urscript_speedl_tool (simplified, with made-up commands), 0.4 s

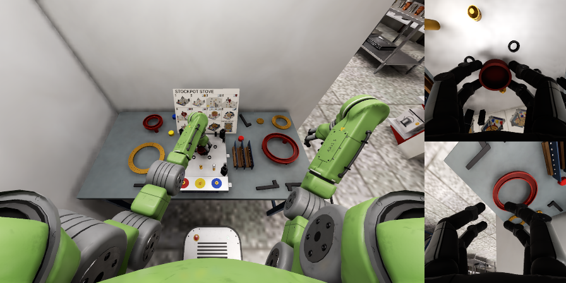R 448 525 351, 15 96 23, -83 0 56, 30, tips 18 -23 146, 18 23 147, -18 23 147, -18 -23 147. L -67 753 465, 0 100 0, -94 0 35, 42, tips 19 29 146, 18 -29 147, -18 -29 146, -18 29 146. Base. Head 0 55. Camera 833, 0 82 57, 100 0 0

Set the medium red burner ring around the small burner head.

right: speedl(in_tool([0.000, 0.000, 0.000, 0.00, 0.00, 0.00]), a=5)
right: rq_move(194)
right: set_thumb([0.000, 0.000, 0.000])
right: set_index([0.000, 0.000, 0.000])
right: set_middle([0.000, 0.000, 0.000])
right: set_ring([0.000, 0.000, 0.000])
left: speedl(in_tool([-0.001, 0.002, -0.008, 0.00, 0.00, 0.00]), a=5)
left: rq_move(136)
left: set_thumb([-0.001, 0.010, 0.000])
left: set_index([0.000, -0.010, 0.000])
left: set_middle([0.000, -0.008, 0.000])
left: set_ring([0.000, 0.012, 0.000])
set_base([0.000, 0.000, 0.000])
set_head([0.00, 0.00])
